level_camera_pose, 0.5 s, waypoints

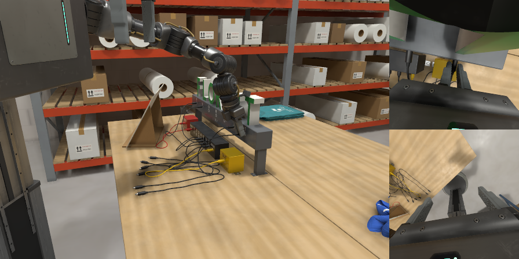R -101 -4 511, 0 100 0, -20 0 -98, 110. L 183 366 1053, 34 93 11, 32 0 -95, 13. Base. Camera 530, 0 32 95, 100 1 0
R475499378500600500480500402110 L546592513534593511532500405013 B500500500

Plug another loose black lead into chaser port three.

R475499377 L546592513534593511531500405023
